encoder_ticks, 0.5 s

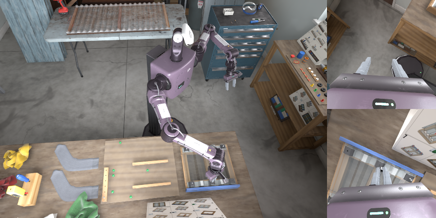R joints 84 35 -96 56 -69 -6 126, 651 -312 127, 20 -6 -98, -27 -96 0, 8. L joints 89 111 -94 133 -63 -5 90, 356 388 203, 35 -12 -93, -34 -94 -1, 62. Torso joints 790. Base. Camera 621 -800 1404, -37 44 -82, 76 65 2
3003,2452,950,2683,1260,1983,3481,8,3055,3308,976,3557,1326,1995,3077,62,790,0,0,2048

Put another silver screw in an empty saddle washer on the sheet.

2997,2428,949,2656,1270,1985,3473,0,3055,3309,976,3557,1327,1996,3076,62,790,0,0,2048
